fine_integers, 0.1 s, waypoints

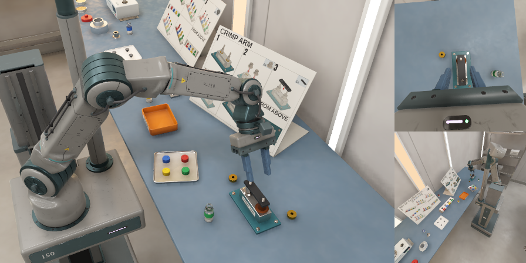R 310 505 141, 46 1 -89, 3 -100 1, 44. Base. Camera 915 41 929, -69 32 -65, 42 91 0
31003,50488,14122,30508,487,7463,4396,0,0,0

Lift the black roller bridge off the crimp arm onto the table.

30919,50307,14122,30450,284,7503,4396,3,1,-3
